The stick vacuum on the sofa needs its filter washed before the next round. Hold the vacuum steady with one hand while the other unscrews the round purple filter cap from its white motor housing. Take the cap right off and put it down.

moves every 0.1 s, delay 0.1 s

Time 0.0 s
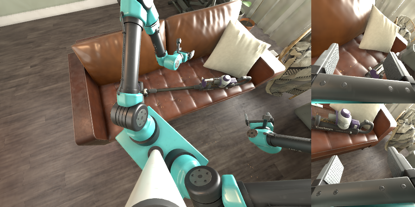C568 R663666293535536587580440493094 L557644412563522574577473443094

hold
R500501504499499500500 L500502499499501500500
R500502510497498501497 L501505498498503500495
R499505522494497503500 L502510496495506499500
R499508534490496504500 L504516494493508499496
R499510544488495505500 L505521492491511499500
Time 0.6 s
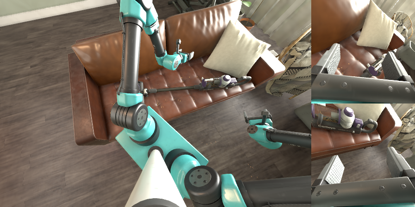C568 R663668302529545585582443502091 L558649410569527568572469439085

R499510549486495506495 L506524490489513500495
R499510551485497506500 L505527490489514502500
R499511552486498506500 L505528489490515504495
R499511552486498507500 L505528489491515506500
R499511551486499507500 L505529488491515507495
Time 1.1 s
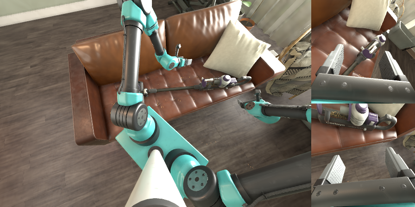C568 R663675333516570570588459522086 L561665404582543538555459427071

R499510552487501507500 L504529488492514509500
R499510551488502507497 L504528489494513510496
R499510553488503508497 L504529489495513512500
R500510552489504508500 L503529489497513513496
R500510552490504508500 L503528489498512514500
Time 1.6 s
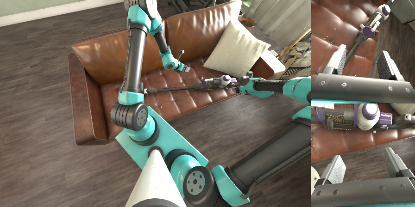C568 R663680359508584554594475524083 L562679398578560516546462420062

R501510551491505508500 L502528489499511515500
R500509549493505507500 L502528490501511515500
R500508546495505507500 L502529490502510515500
R500505536497504505500 L501528491503509516500
R500503524499503503500 L501527491505509516500
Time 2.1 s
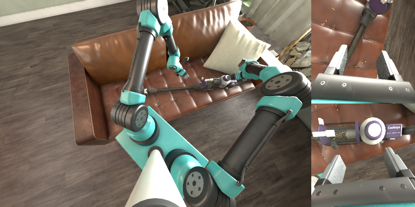C568 R663685385500591542598492518083 L563696393558582504537478410062

R501501512500502502500 L502527492507509515500
R501501504 L502528491507509514500
L501524493507507512500
L500516495505505508500
L499511496503503505500
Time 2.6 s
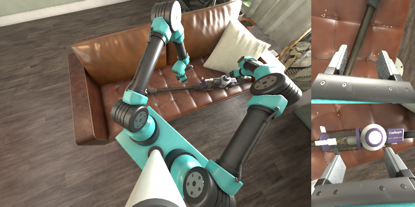C568 R663685387499591542598493517083 L564708390542591507529494404062

L499510496503502505500
L501508498504502504500
L502508498504503503500
L501510497504503503500
L501519494507505505500
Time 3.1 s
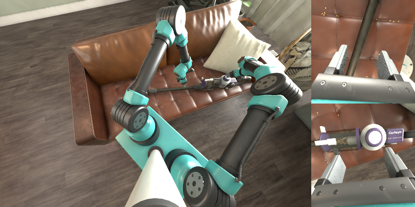C568 R663685386499591542598493517083 L564713388535593511524502403062

L502528493511507507500
L504531492513508506500
L503529493513508504500
L503522494510506502500
L502514496506503501500
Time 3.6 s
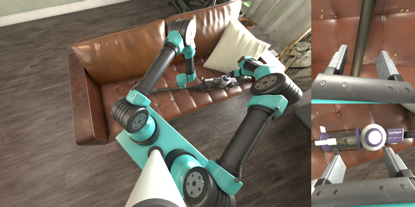C568 R663685387499591542598493517083 L566727385530592525510523403062

L501506498503501500500
L500502499
hold
hold
L502503502500500500497
L505508504500500500492
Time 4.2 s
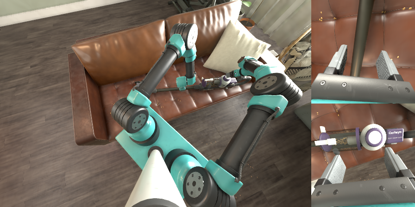C568 R663685386499591542598493517083 L567729385530591527509526404062

L509515507
L512521509500500500490
L514527511
L515530512
L513527510
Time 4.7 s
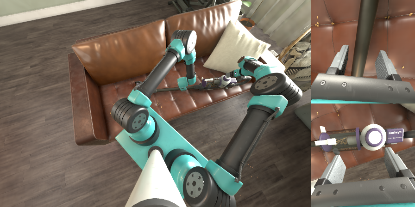C568 R663685387499591542598493517083 L573740389530591527509526404052

L509521507
L505514504
L503509503
L502504502
hold
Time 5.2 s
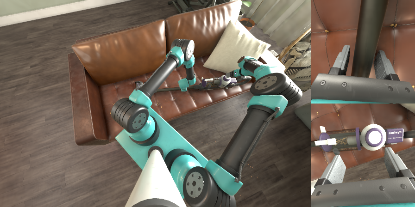C568 R663685387499591542598493517083 L576749392530591527509526404052

hold
L500500500500500500460
L500500500500500500460
L500500500500500500460
L500500500500500500462
